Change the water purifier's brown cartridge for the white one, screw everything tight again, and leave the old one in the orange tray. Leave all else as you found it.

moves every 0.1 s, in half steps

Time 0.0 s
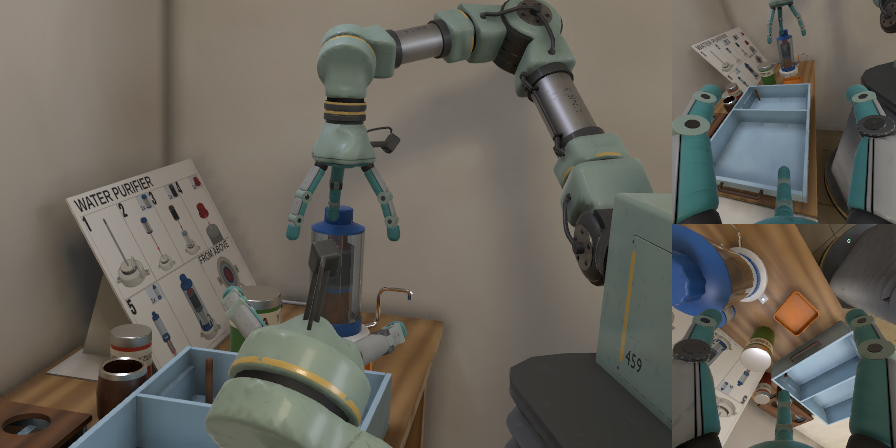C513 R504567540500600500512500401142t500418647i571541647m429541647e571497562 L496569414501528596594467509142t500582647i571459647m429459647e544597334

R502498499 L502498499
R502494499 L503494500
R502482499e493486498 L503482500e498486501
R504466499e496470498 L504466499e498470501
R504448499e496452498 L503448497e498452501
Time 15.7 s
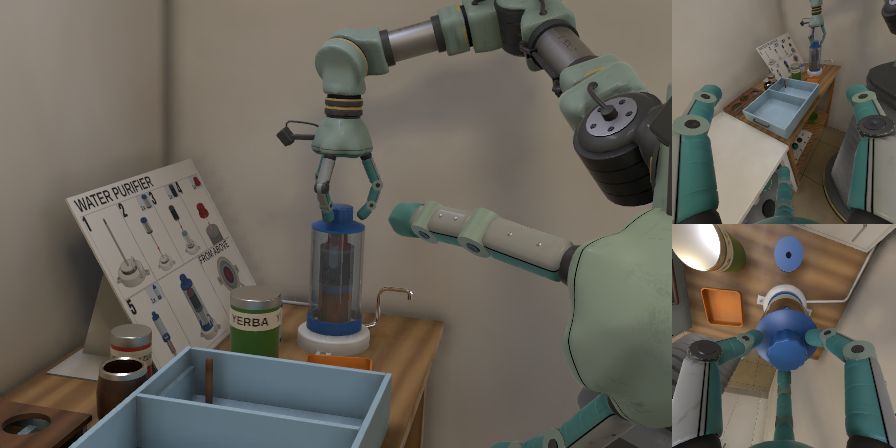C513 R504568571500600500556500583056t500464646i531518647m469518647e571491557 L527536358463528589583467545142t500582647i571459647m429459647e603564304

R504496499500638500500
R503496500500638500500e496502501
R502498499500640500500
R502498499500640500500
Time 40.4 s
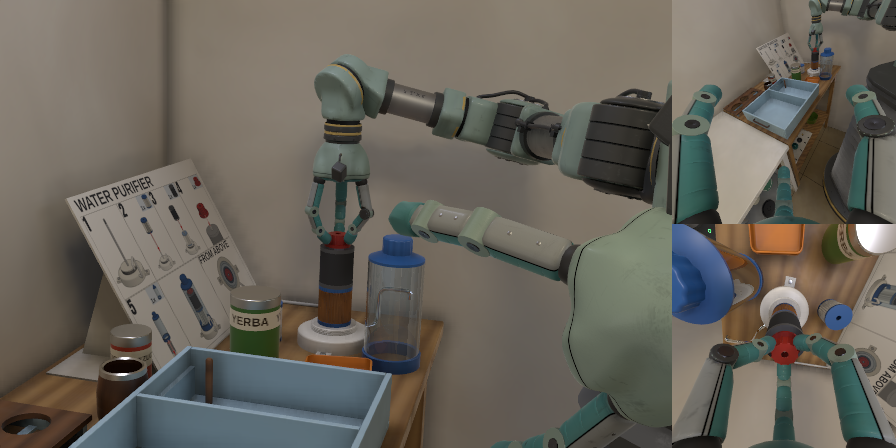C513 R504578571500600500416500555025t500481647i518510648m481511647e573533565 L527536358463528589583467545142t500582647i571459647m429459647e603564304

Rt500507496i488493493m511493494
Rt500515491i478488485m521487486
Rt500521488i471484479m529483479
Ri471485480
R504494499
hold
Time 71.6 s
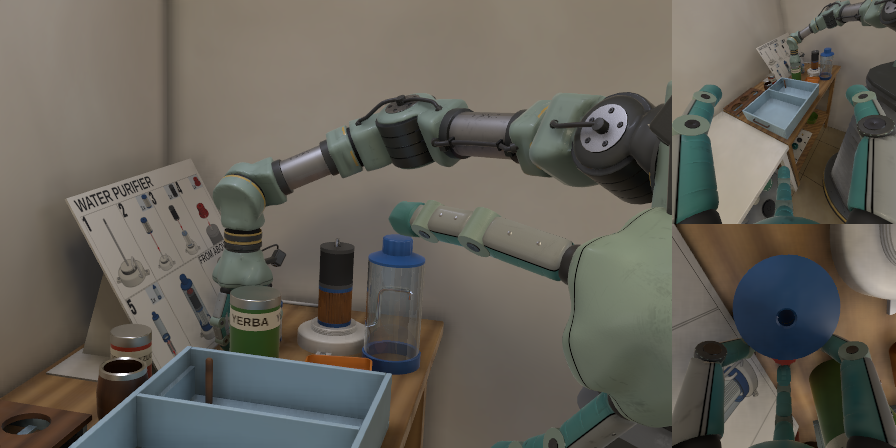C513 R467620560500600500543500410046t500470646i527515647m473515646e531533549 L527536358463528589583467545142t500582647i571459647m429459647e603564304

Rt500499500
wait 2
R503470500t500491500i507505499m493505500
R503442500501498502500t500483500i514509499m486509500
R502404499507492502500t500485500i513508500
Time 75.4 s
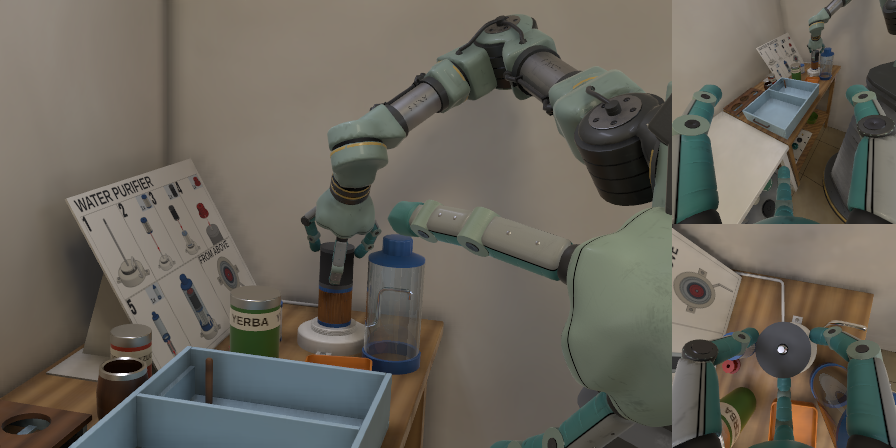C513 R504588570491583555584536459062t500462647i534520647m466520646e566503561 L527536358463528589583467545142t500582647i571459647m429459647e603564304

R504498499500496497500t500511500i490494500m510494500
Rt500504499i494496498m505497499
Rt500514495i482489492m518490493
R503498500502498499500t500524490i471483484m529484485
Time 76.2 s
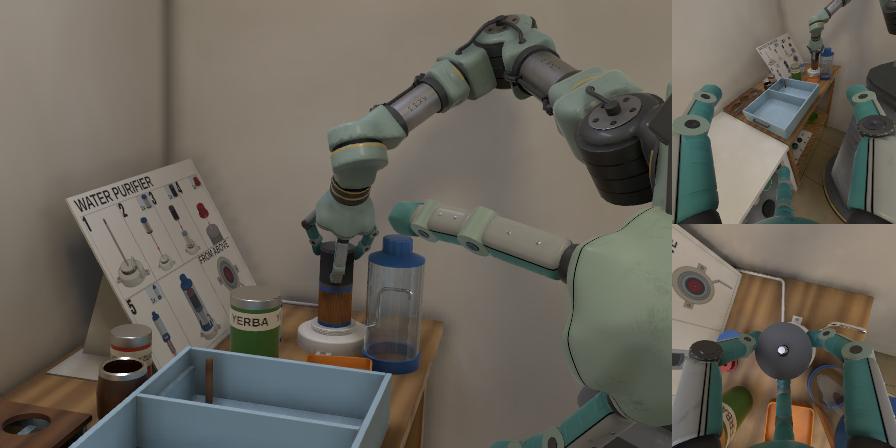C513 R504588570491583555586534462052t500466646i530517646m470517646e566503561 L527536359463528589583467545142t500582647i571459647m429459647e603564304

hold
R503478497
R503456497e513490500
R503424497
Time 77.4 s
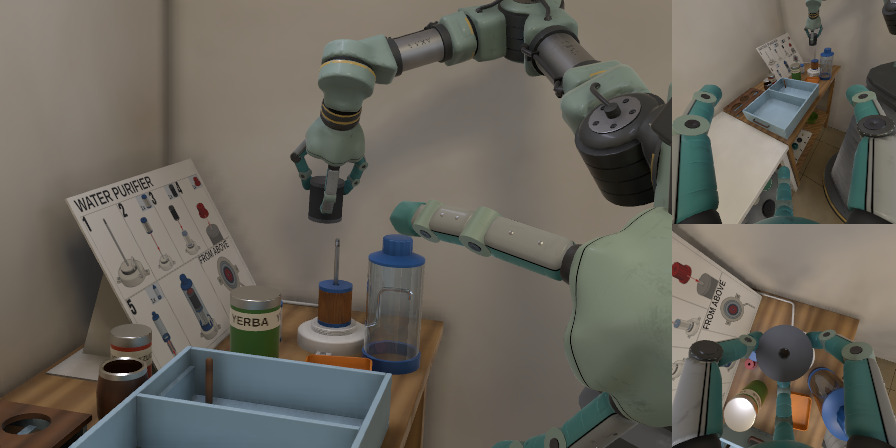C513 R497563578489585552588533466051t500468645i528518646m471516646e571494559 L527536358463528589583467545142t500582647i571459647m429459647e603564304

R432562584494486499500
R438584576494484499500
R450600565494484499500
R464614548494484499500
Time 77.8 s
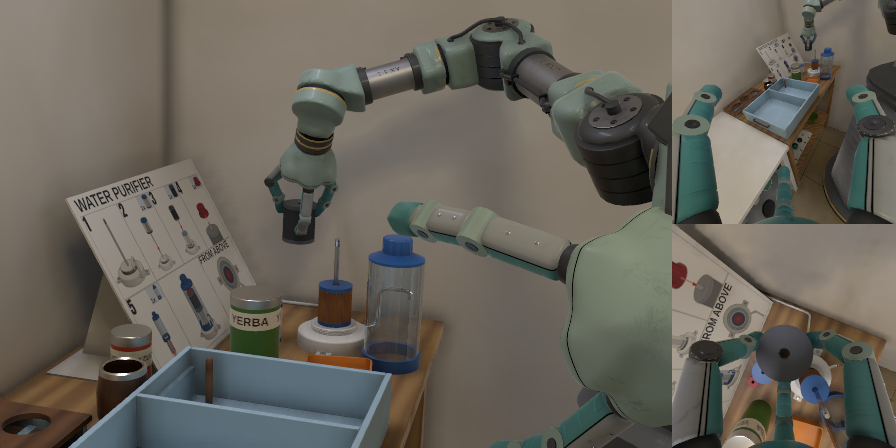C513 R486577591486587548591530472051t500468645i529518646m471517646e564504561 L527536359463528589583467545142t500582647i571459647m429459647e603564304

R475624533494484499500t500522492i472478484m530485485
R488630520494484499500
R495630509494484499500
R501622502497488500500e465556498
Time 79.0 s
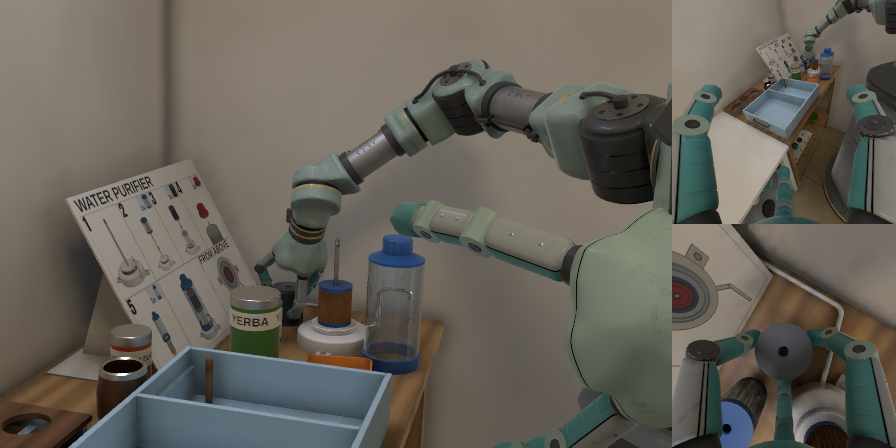C513 R483614594481589542594528482057t500463646i533518647m470518646e552521560 L527536358463528589583467545142t500582647i571459647m429459647e603564304

Rt500488500i510506500m489506500
Rt500490500i509505500
Ri506504500
hold
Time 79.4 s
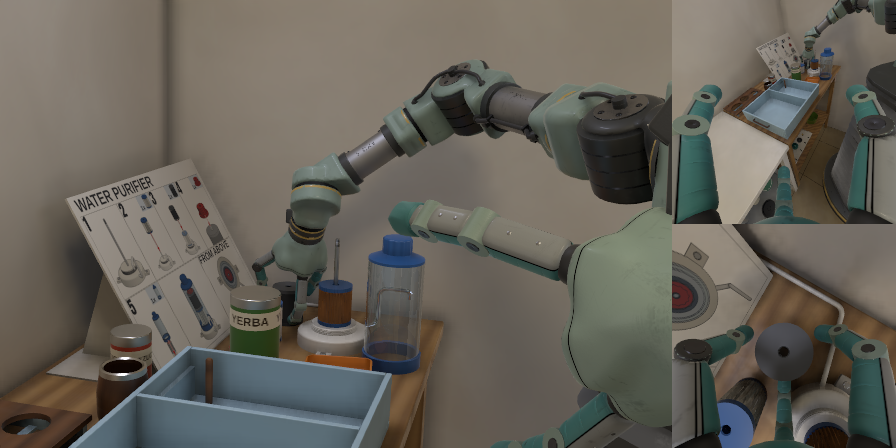C513 R483614594481589542594528482077t500453646i541523647m460523646e552521560 L527536358463528589583467545142t500582647i571459647m429459647e603564304

R503482500m498501501
R502458499
R503426500t500502500i498498499m503498500
R502394499497502500500t500508500i490494499m510494499
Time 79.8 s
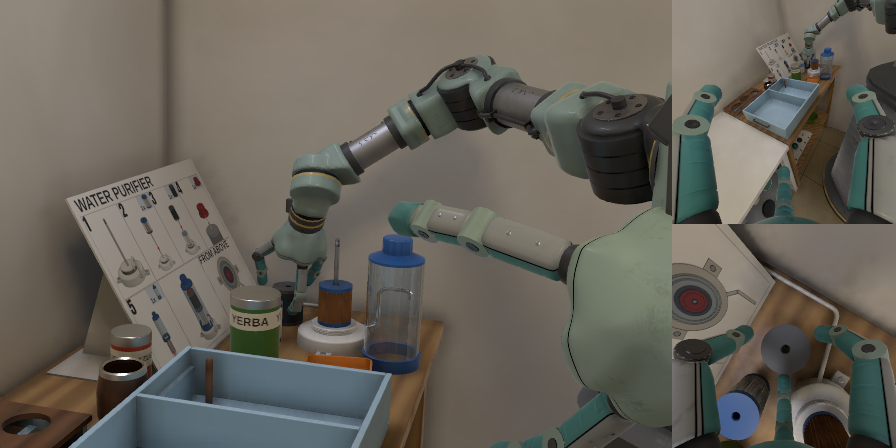C513 R483607594481589542594528483076t500454646i540523646m461523647e554519560 L527536358463528589583467545142t500582647i571459647m429459647e603564304

R503374500493502498500t500502501i498498500m502498500
R504362499486504496500t500509499i490494498m509494498
R507360496479506494500t500498500i503502500m497502500e523462499
R512360490476508493500e516462497
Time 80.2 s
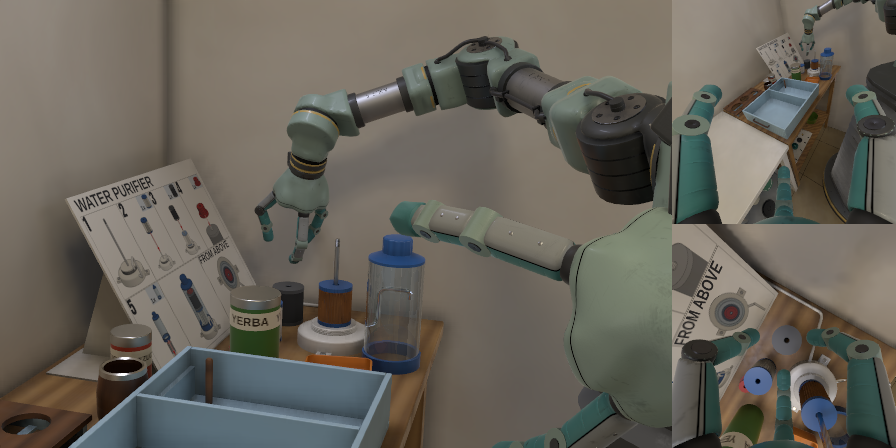C513 R484586594484592535594524478064t500459646i534519646m466520646e559511561 L527536358463528589583467545142t500582647i571459647m429459647e603564304

R522370477475508492500i505503501m495503501e517462496
R538386458476506493500
R557416440478506492500
R573452422478508492500
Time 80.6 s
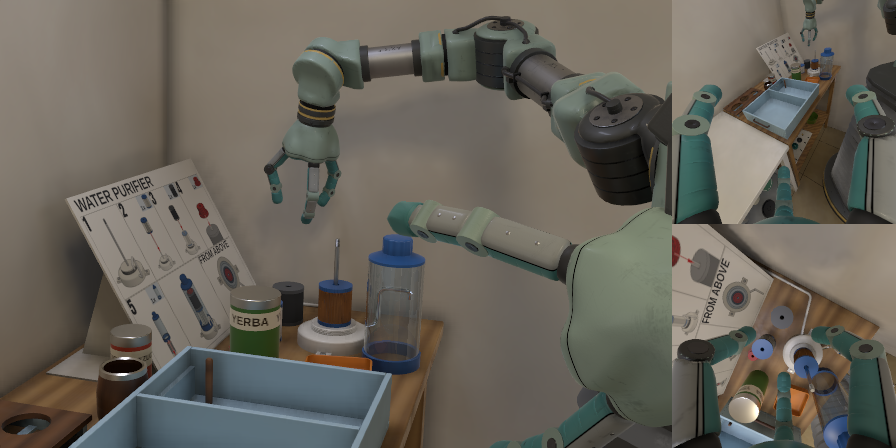C513 R490569587489597523594517472071t500456646i537522646m462522646e564504561 L527536358463528589583467545142t500582647i571459647m429459647e603564304

R579494417477508491500
R576536419477508491500
R563576435477508491500
R546604455475508489500e509548514
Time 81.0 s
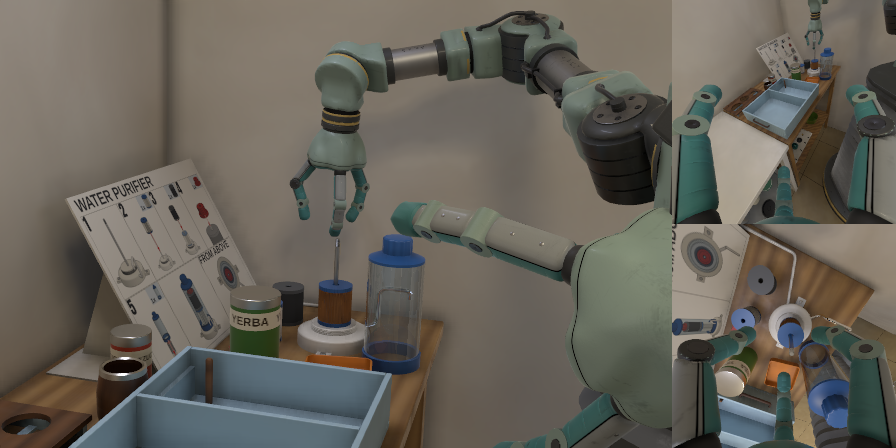C513 R501575574495599512594509466071t500456646i537522646m462522646e573502562 L527536358463528589583467545142t500582647i571459647m429459647e603564304

R527620473477508491500e490562513
R514622486480506491500
R508610494486504496500
R506588498
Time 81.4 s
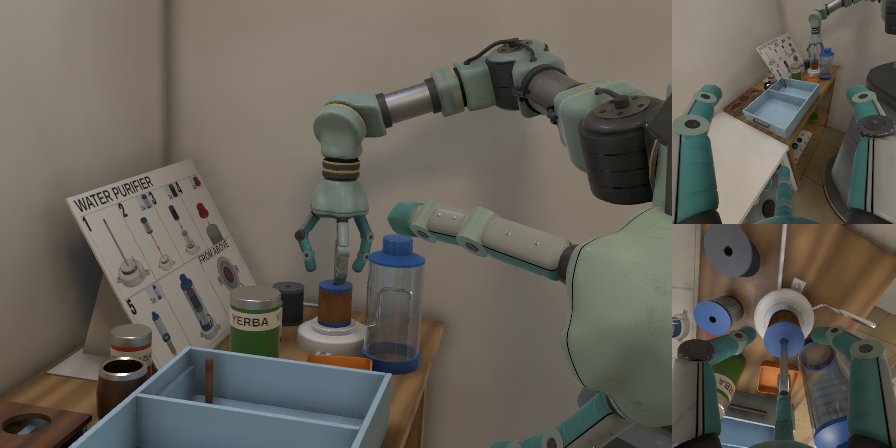C513 R504595571500600501593500462071t500456646i537522646m462522646e571512563 L527536359463528589583467545142t500582647i571459647m429459647e603564304

R504560499t500508500i493496500m507496500
R503532497500500500500t500512500i490494500m510494500
R503512500500498500500t500512500i490494500m510494500
Rt500505500i497498500m504498500
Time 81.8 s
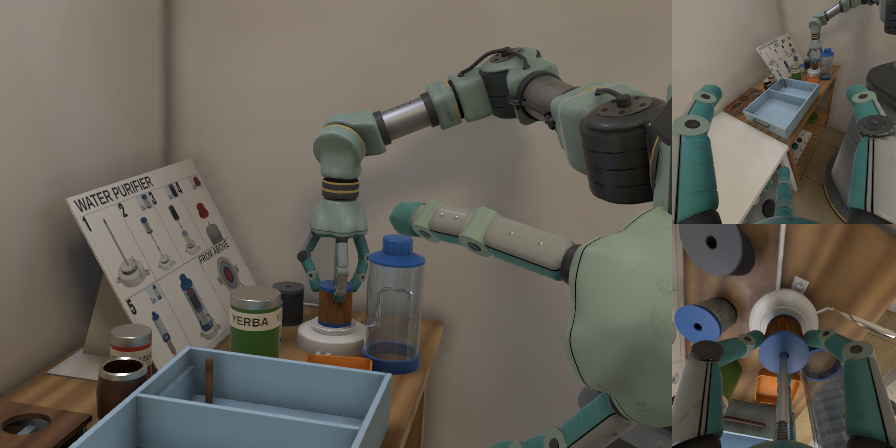C513 R504601571500600500593500462051t500467647i529517646m471517647e569515564 L527536358463528589583467545142t500582647i571459647m429459647e603564304

R503498500500496500500t500507498i491495497m509495497
Rt500516494i479488491m521488491
R503498500500496500500t500525489i469482483m531482483
hold
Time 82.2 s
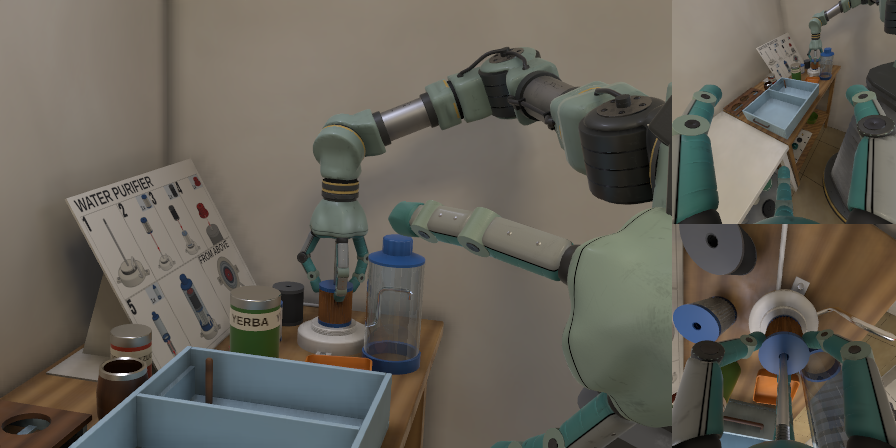C513 R504601571500600500593500464047t500469646i527516645m473516646e569515564 L527536358463528589583467545142t500582647i571459647m429459647e603564304

Ri471483484
hold
hold
R503476497
R503454497
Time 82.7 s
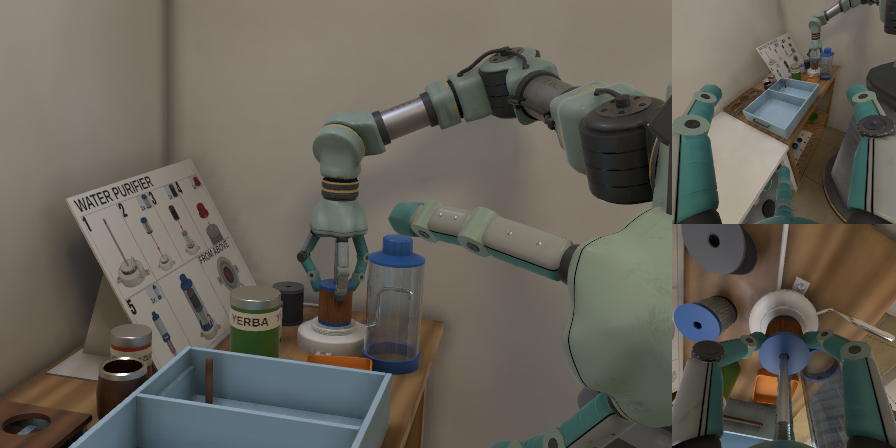C513 R504600571500600500594500465047t500469645i527516645m473516646e569515564 L527536358463528589583467545142t500582647i571459647m429459647e603564304

R503424497e514476499
R504404499
R503390500
R503384500
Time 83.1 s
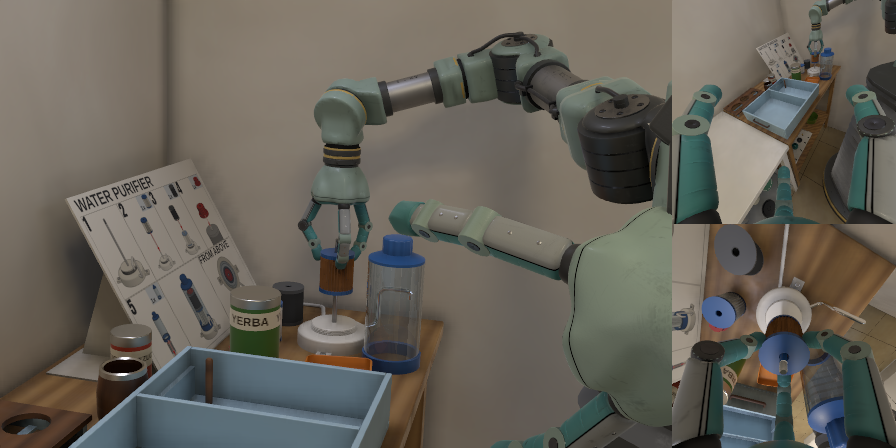C513 R504585572500600500594500465047t500469645i527516645m473516646e572510563 L527536358463528589583467545142t500582647i571459647m429459647e603564304

R502382499
R503382497e505452488
R503384495500496500500e504452486
R504390489500488500500e501454486
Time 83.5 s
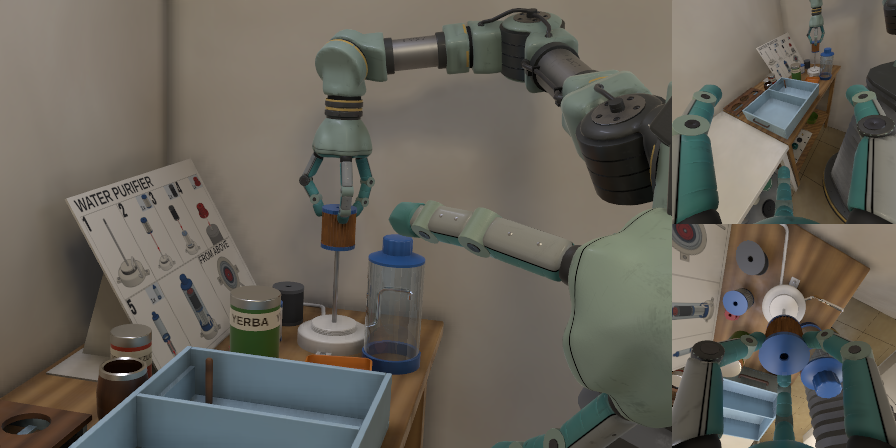C513 R504567571500600500594500465047t500469645i527516645m473516646e573501561 L527536358463528589583467545142t500582647i571459647m429459647e603564304

R505410465500478500500
R505436437500466500500
R507470404500456500500
R507496383500450500500
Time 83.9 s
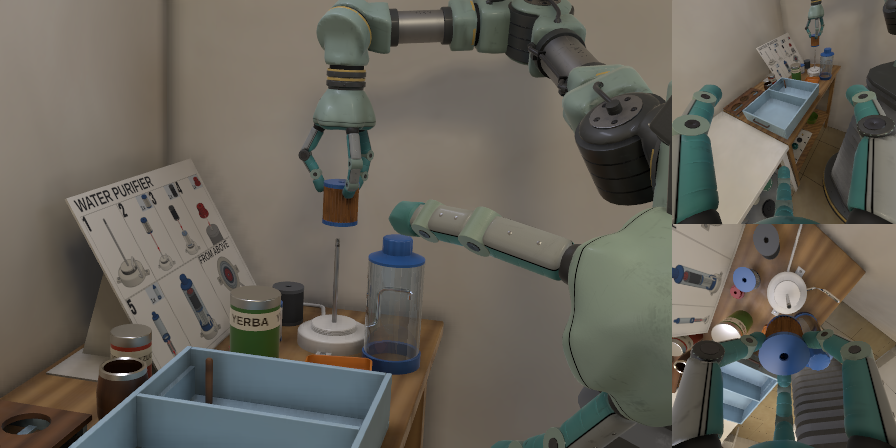C513 R504557561500600500599500484047t500469645i527516645m473516646e575495559 L527536358463528589583467545142t500582647i571459647m429459647e603564304

R507520370500446500500
R507536370500444500500e481522505
R508558377497442500500
R506576391497442500500
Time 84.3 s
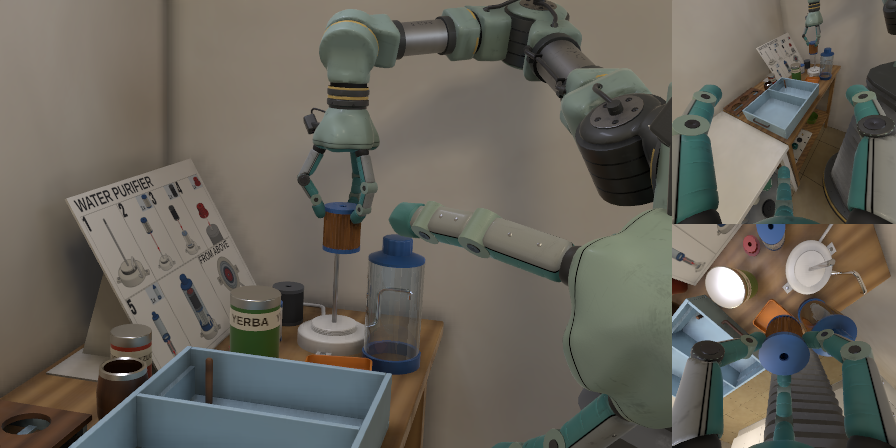C513 R505564540500600501599500515047t500469645i527516645m473516646e573497560 L527536358463528589583467545142t500582647i571459647m429459647e603564304

R506596412497444500500
R505612434500444500500
R506624457498444501500
R505628475498444501500
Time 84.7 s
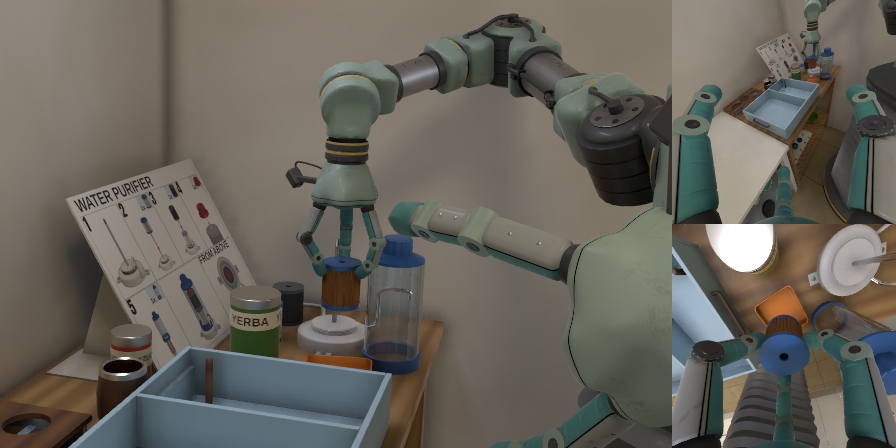C513 R505583530500600500589500546047t500469645i527516645m473516646e566503561 L527536358463528589583467545142t500582647i571459647m429459647e603564304

R504614489498452501500e463540502
R505592496500464500500e467534501
R503558497500478500500
hold
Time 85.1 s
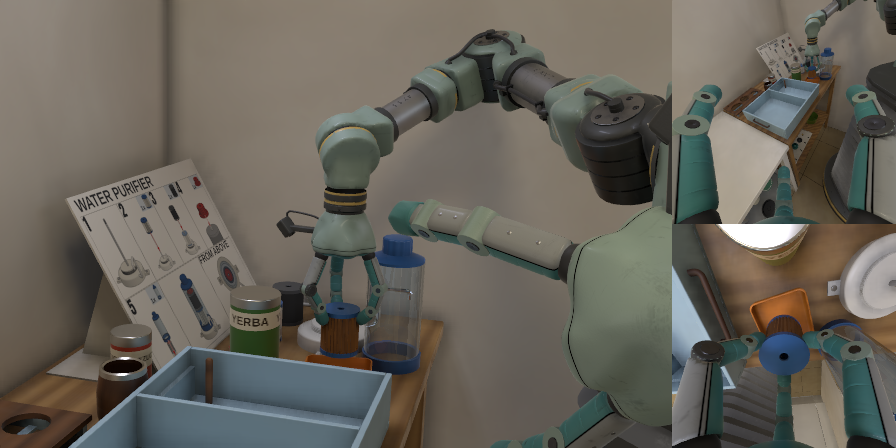C513 R505598529500600500578500563047t500469645i527516645m473516646e561509561 L527536359463528589583467545142t500582647i571459647m429459647e603564304

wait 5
R501498502
hold
Rm528482484
hold
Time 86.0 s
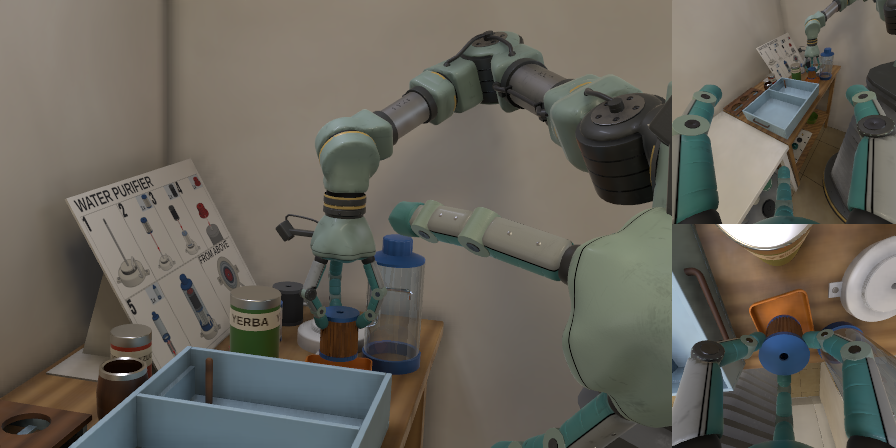C513 R505598529500600500578500563047t500469645i527516645m473516646e561509561 L527536358463528589583467545142t500582647i571459647m429459647e603564304

hold
R503514500
R503532500
R503546500
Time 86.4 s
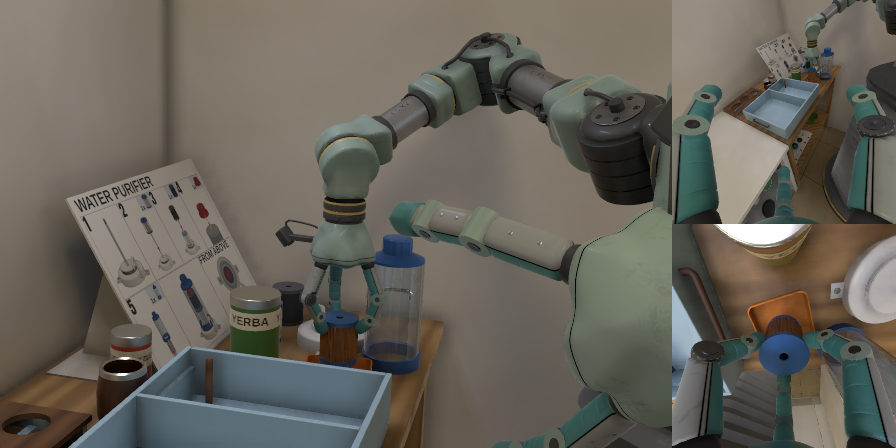C513 R505601529500600500578500563047t500469645i527516645m473516646e560510561 L527536358463528589583467545142t500582647i571459647m429459647e603564304

R502550499
R503542497
R504532499t500518494i477486490m522486490
R504518499t500506498i492495497m508495497
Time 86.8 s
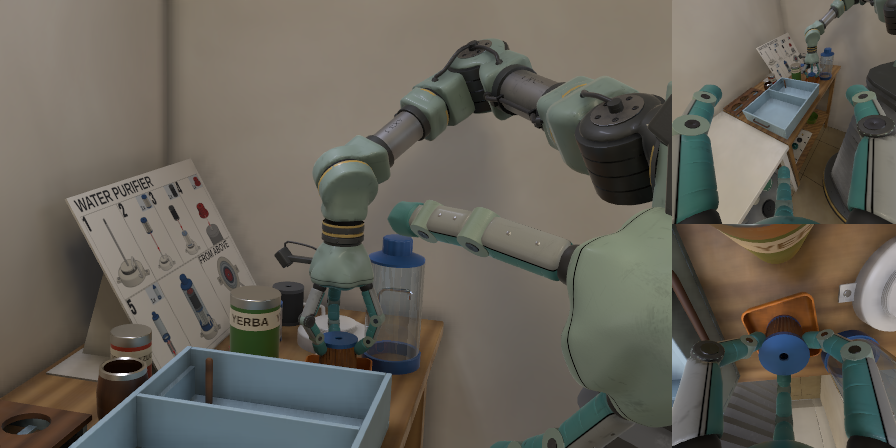C513 R505609529500600500578500563047t500468646i527516646m473516646e557513561 L527536358463528589583467545142t500582647i571459647m429459647e603564304

R503508500501502502500t500499500i501500500m499500500
Rt500498500i502501500m498501500
Rt500497500i502502500m498501500
Rt500496500i503502500m497502500
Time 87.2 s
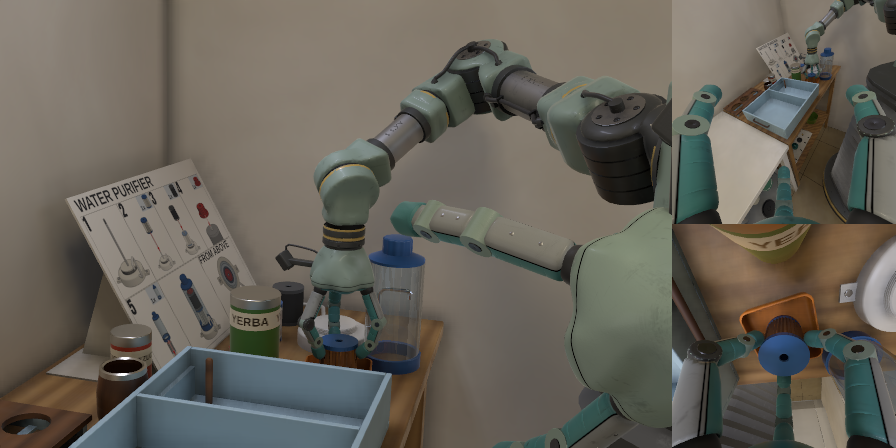C513 R505610529500600500578500562054t500465646i530518646m470517646e556513561 L527536358463528589583467545142t500582647i571459647m429459647e603564304

Rt500491500i508505500m491505500
Rt500492501i507504501m492504501
hold
hold
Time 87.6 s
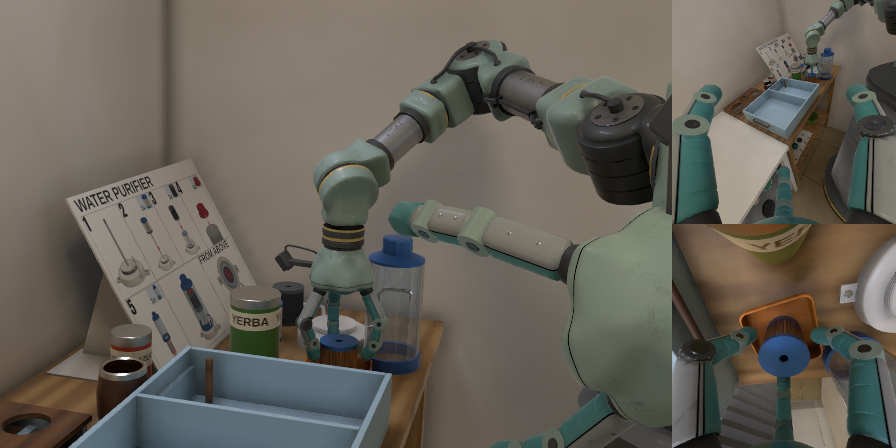C513 R505610529500600500578500562070t500457647i537522647m462521647e556513561 L527536358463528589583467545142t500582647i571459647m429459647e603564304

Rt500499500
R504496499i501500500
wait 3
R503472497
R503444500
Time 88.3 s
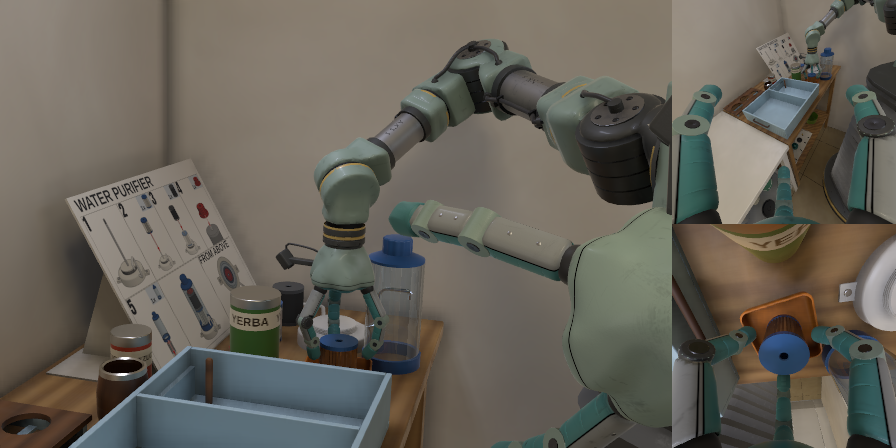C513 R505608529500600500578500562071t500456647i538522647m462521647e556513561 L527536358463528589583467545142t500582647i571459647m429459647e603564304

R496408508500498500500e528476503
R490388519500496500500e534470503
R473386540500494500500e527472501
R458398563500492500500
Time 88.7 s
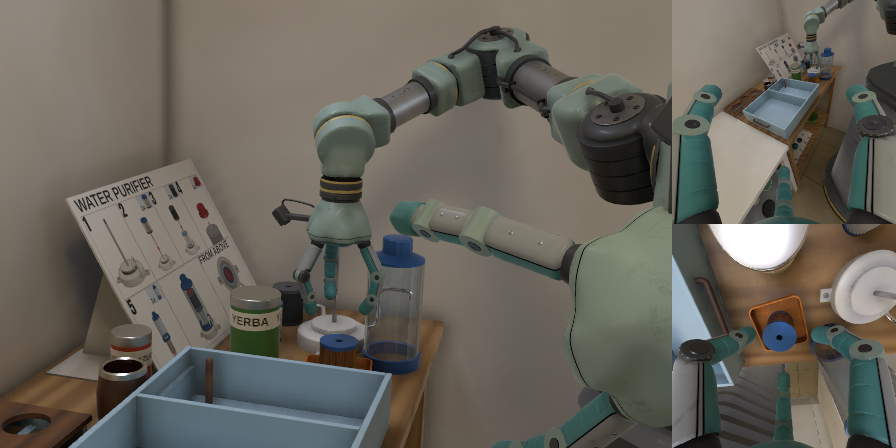C513 R503591533500600500577500564071t500456647i538522647m462521647e562508561 L527536358463528589583467545142t500582647i571459647m429459647e603564304

R443424585499492498500
R433446599499492498500
R428468608500492500500
R426484612500492500500
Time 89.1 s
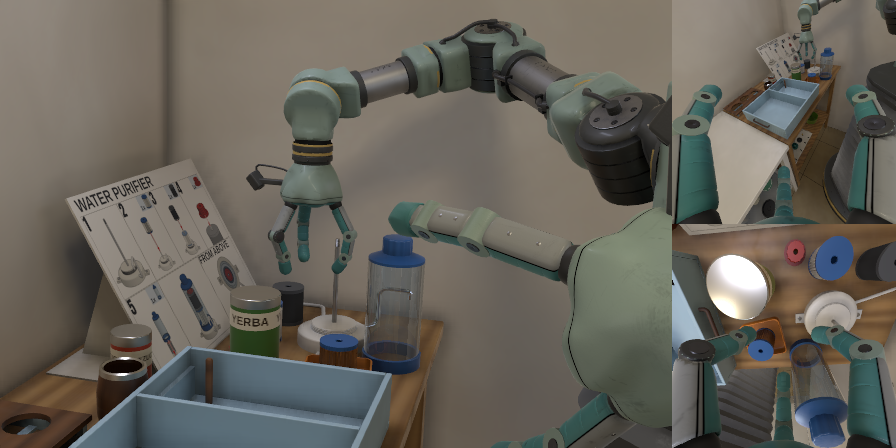C513 R491583549500600500574500567071t500456647i538522647m462521647e560506560 L527536358463528589583467545142t500582647i571459647m429459647e603564304

R426502612501492502500e439534488
R430516610501492502500e429548486
R436540599501492502500
R446560586
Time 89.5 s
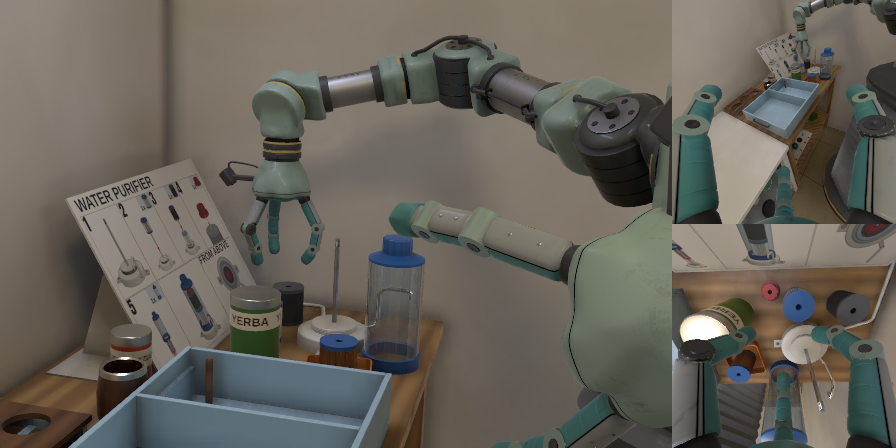C513 R480586566500600499571500571071t500456647i538522647m462521647e550512558 L527536358463528589583467545142t500582647i571459647m429459647e603564304

R463574559501494502500
R481572534
R493550514
R501524504503498500500
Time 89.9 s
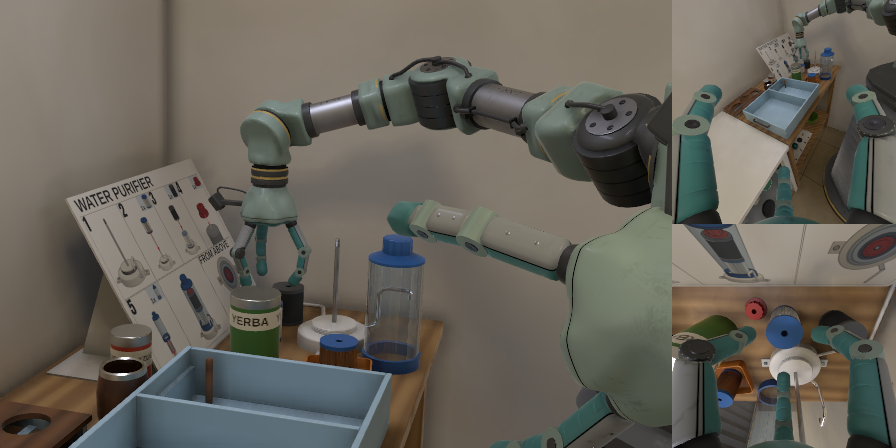C513 R475598572500600499569501572071t500456647i538522647m462521647e542519556 L527536358463528589583467545142t500582647i571459647m429459647e603564304

hold
hold
hold
hold
R500524500
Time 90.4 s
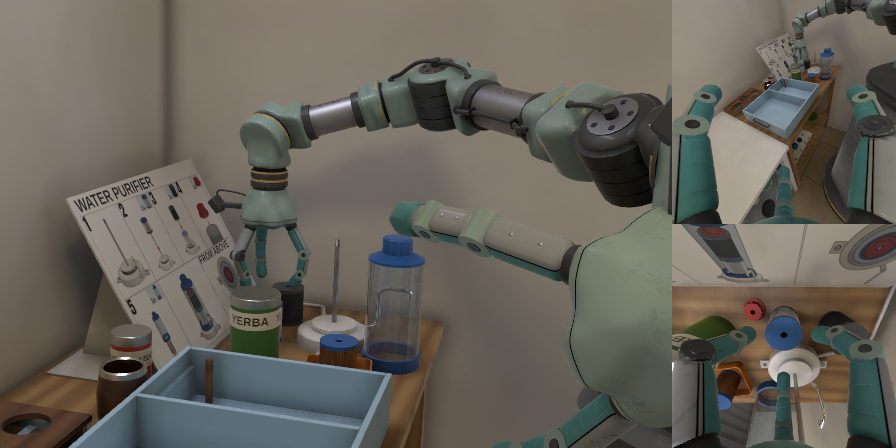C513 R475598572500600500569500572071t500456647i538522647m462521647e541520555 L527536358463528589583467545142t500582647i571459647m429459647e603564304

R497548500
R499566498
R500564500t500504500i496498500m504498500
R503544500501502502500t500512500i490494500m511494500
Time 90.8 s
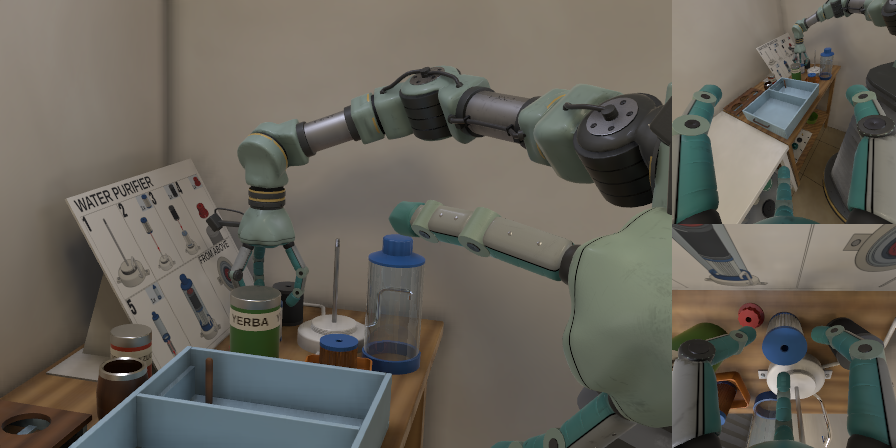C513 R475607572501600500569500572070t500457647i537521647m462521647e538523554 L527536358463528589583467545142t500582647i571459647m429459647e603564304

Rt500512500i489494500
Rt500512500i489494500m511494500
R504498499500502500500t500506498i492495497m509495497
R504498499500504500500t500515494i481489491m520489491
